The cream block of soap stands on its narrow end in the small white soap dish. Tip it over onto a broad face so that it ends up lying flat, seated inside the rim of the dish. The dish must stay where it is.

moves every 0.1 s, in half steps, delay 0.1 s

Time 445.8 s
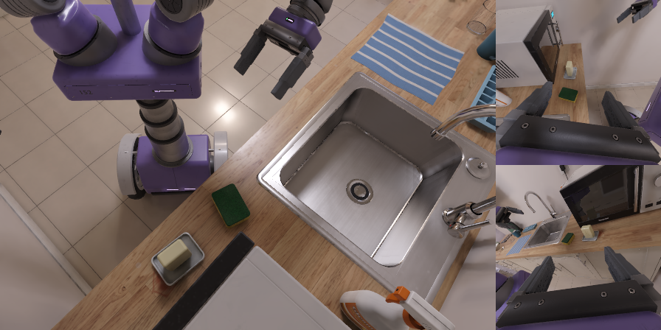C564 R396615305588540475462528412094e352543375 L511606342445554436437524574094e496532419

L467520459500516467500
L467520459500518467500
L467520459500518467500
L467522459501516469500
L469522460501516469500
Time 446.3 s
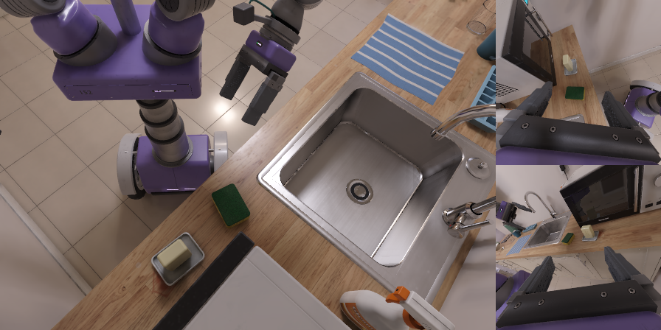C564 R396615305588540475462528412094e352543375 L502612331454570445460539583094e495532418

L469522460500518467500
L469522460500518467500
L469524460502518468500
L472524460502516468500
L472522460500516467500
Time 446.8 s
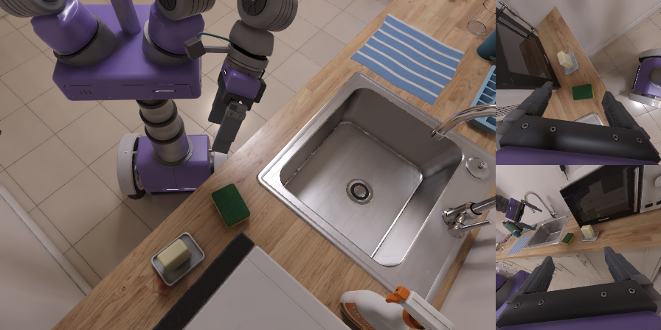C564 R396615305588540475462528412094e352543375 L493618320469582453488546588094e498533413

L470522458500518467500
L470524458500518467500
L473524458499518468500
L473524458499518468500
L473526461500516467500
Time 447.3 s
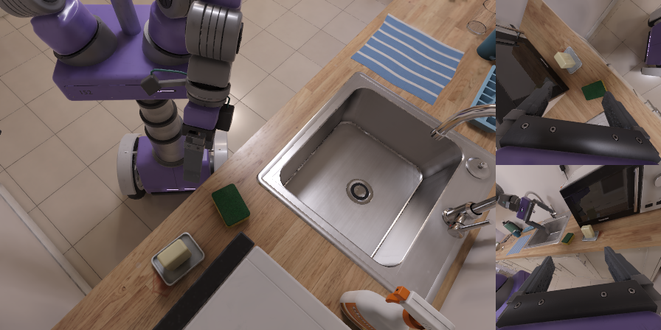C564 R396615305588540475462528412094e352543375 L485624309487589457517545588094e504536401

L473524458500516467500
L474524459500516467500
L474524459499518466500
L474526459499518466500
L474526459500518467500
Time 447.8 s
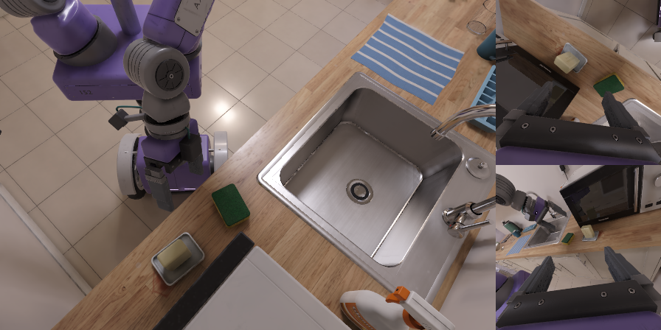C564 R396615305588540475462528412094e352543375 L477632297510590458546534582094e502542380

L474526459500518467500e476530431
L474528459500518467500
L476530460500516467500
L476530460500516467500
L478532461501518469500
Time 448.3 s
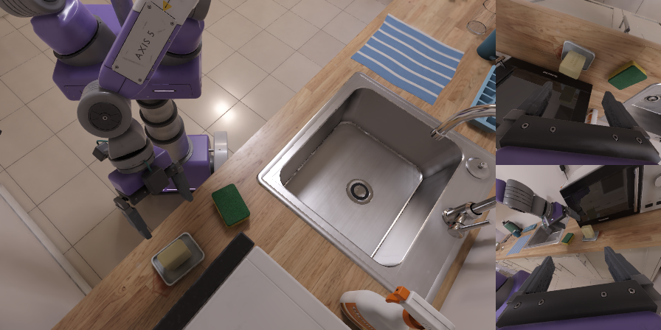C564 R396615305588540475462528412094e352543375 L471639287529585456564517575094e495549365

L480532465500518471500
L484528473501514474500
L489522481501510481500
L495514489499506490500
L501506496499502494500
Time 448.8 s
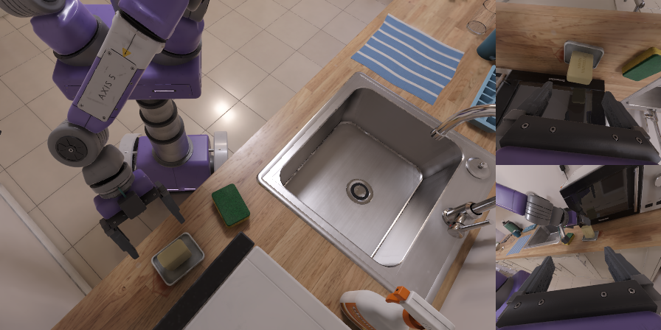C564 R395615304588540475462529412094e352543375 L467646279541577452576500565094e484558353

L501502498
hold
hold
hold
L507520493
L513542484
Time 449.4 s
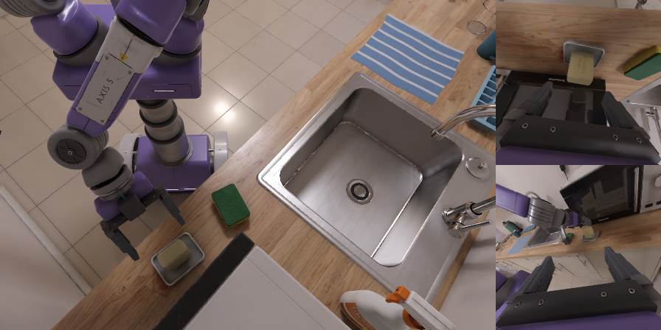C564 R396615305588540475462529412094e352543375 L467647279542576451576500565094e484558352

L517558482
L514558486500502500500
L508548491
L503532495500500500460
L501518498500500500460
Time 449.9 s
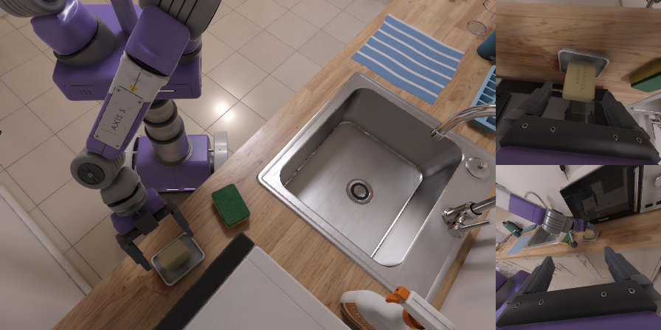C564 R396615305588540475462528412094e352543375 L470661275542577451576500565094e483567346

L500506500500500500460
L499502502500500500460
L499500502500500500460
L500500500500500500460
L500500500500500500490
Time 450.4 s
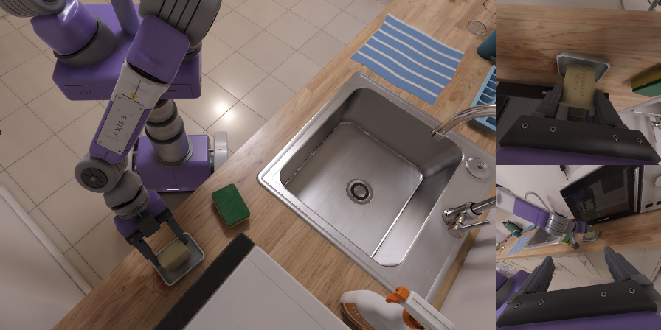C564 R396615305588540475462528412094e352543375 L470662275542577451576500565060e483568346

L500500500500500500490
L500500500500500500490
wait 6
L501482498500496507500
L501466498502490516500
L503464499502484523500
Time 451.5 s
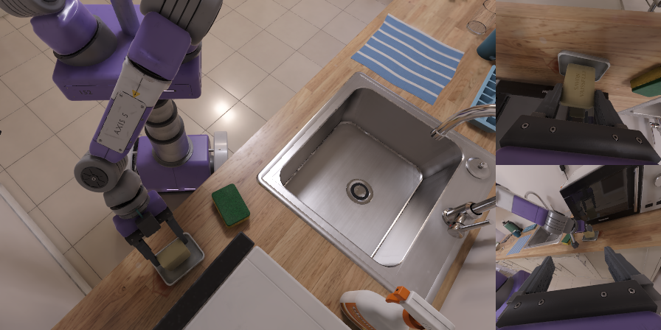C564 R396615304588540475462529412094e352543375 L470660275540578452575502567059e483567346

L504474501501480527500
L506480499502478530500
L506486499502478530500e536500512
L504488498502480530500
L504492501502480530500
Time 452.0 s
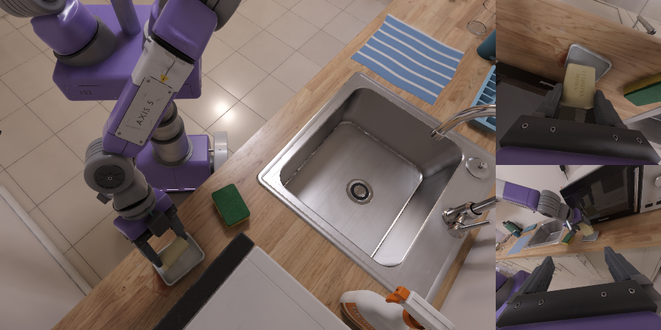C564 R396615304588540475462529412094e352543375 L471654275527588460558518580059e491564350

L506492499502478530500
L506496499502478530500
L504498501503480528500
L504498501503480528500
L504498501502480530500
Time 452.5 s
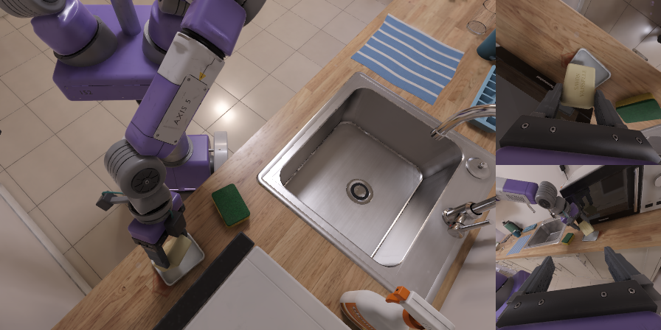C564 R396615304588540475462528412094e352543375 L473653275509594466535529589059e500564353

L504500501502478530500
L504500501502478530500
L504502501502480530500
L504502501502480530500
L504504501502478530500
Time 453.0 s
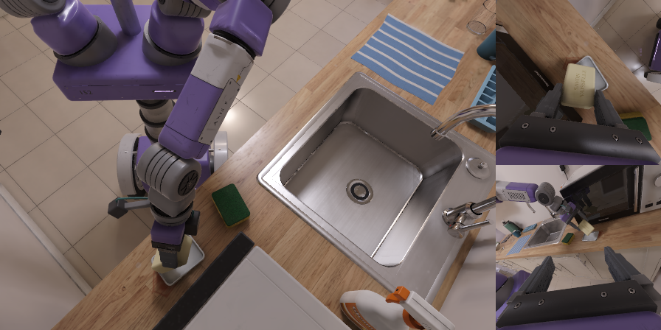C564 R396615305588540475462529412094e352543375 L474653275486594467504533594059e510567356

L503504502502478530500
L503506502504480529500e538524511
L503506502504480529500
L503508502502478530500
L502508504502478530500
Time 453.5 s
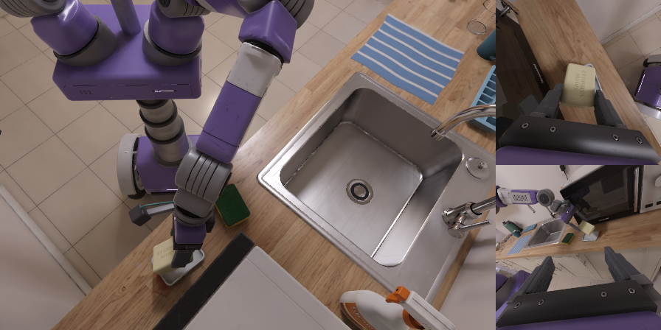C564 R396615304588540475462529412094e352543375 L475655275469589466479529594059e517572359

L502510504502480530500
L503512502502480530500
L503512502502480530500
L501512503502480530500
L501512503502478530500
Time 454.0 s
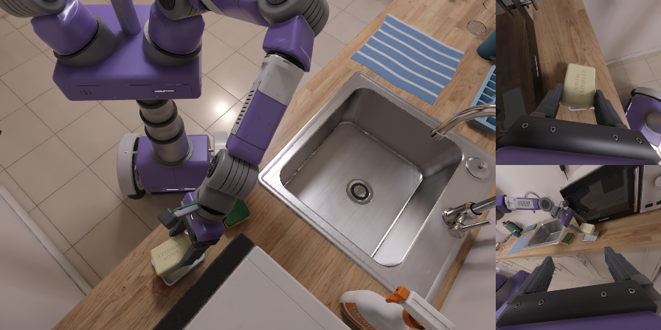C564 R396615304588540475462529412094e352543375 L475658276452577459453516587059e528580363

L501516503502478530500
L501520503503480528500
L501524503502484526500
L501524503501488520500
L499516502499492512500
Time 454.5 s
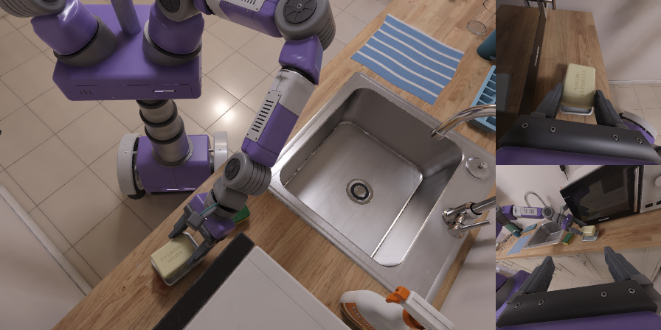C564 R396615304588540475462529412094e352543375 L476663277443566452437502578059e534589366

hold
hold
hold
hold
L502512501
L499524502
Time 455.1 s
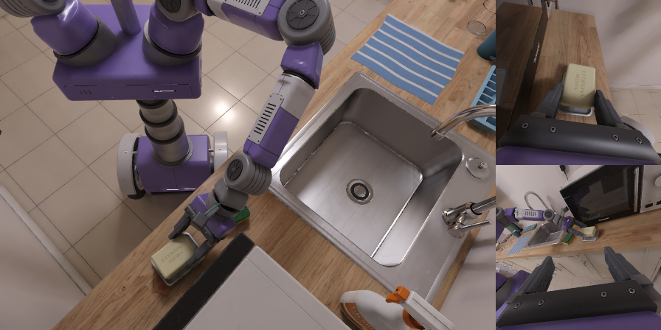C564 R396615304588540475462528412094e352543375 L475665277442564451435500576059e535593367

L499528502e504526498
L500524500e504526498
L502516501
L500510500500500500515
L500508500
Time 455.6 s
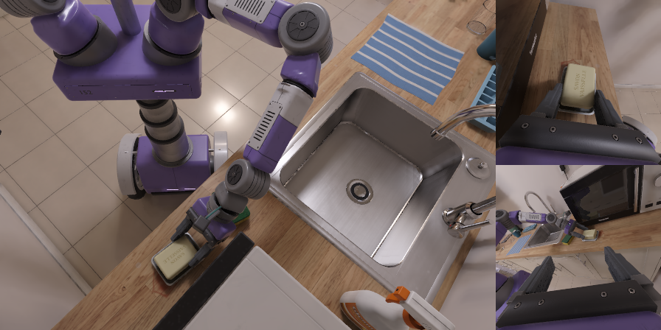C564 R396615304588540475462528412094e352543375 L475671277442565451435500576059e536598367

hold
hold
hold
hold
L506484506501500498503
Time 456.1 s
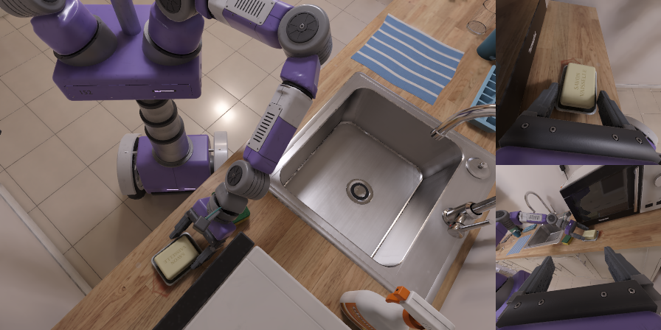C564 R396615305588540475462529412094e352543375 L475672277442565451435500576074e536599366

L514466512502500497508
L524450521506500494500
L533444529508500491511
L542444538509500489500
L547448541509500489500
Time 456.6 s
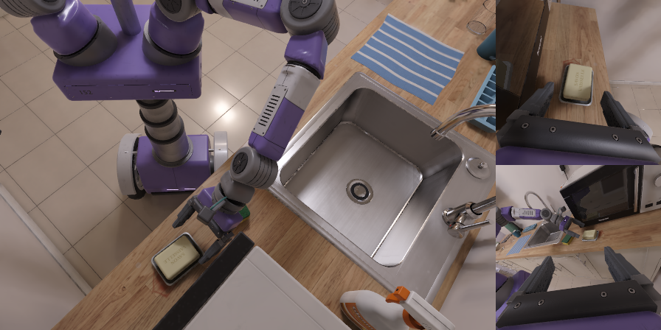C564 R396615305588540475462529412094e352543375 L480662281445569453435500576094e536587371

L551454543508500491500
L551458543507500493500e508462549
L543468536506500494500
L533478527
L517490514501502498500
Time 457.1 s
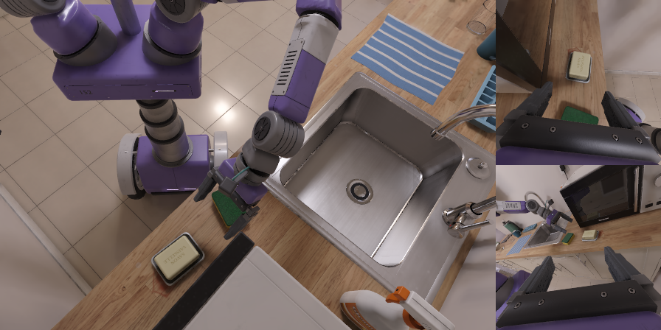C564 R396615305588540475462528412094e352543375 L493650292451576458435500576093e537574383

L507498504
L500500500
hold
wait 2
L500500500
hold
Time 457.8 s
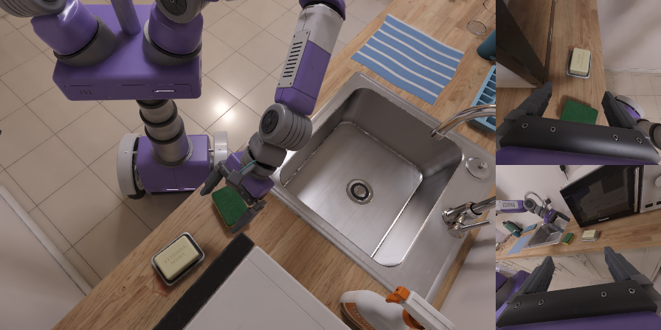C564 R396615305588540475462528412094e352543375 L495649294451577458436500577093e538573385

hold
hold
hold
hold
hold
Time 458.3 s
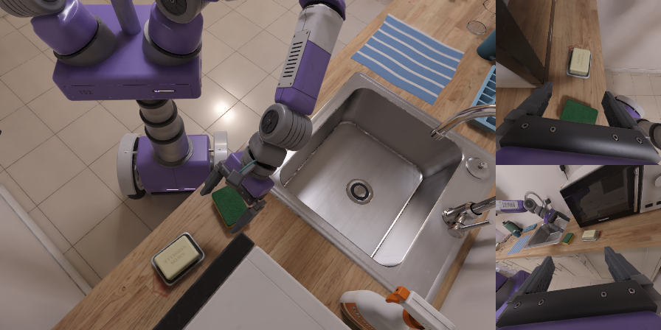C564 R396615305588540475462528412094e352543375 L495649294451577458436500577093e538573385

hold
hold
hold
hold
hold
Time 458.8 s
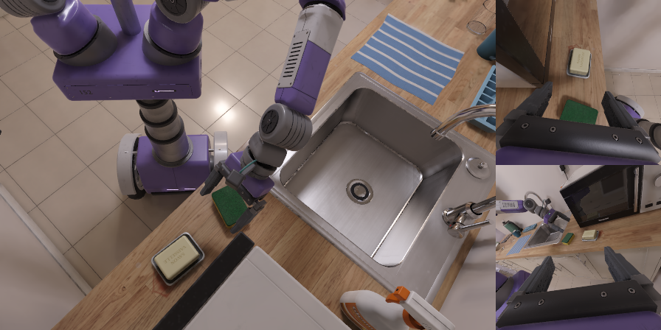C564 R396615305588540475462528412094e352543375 L495649294451577458436500577093e538573385

done
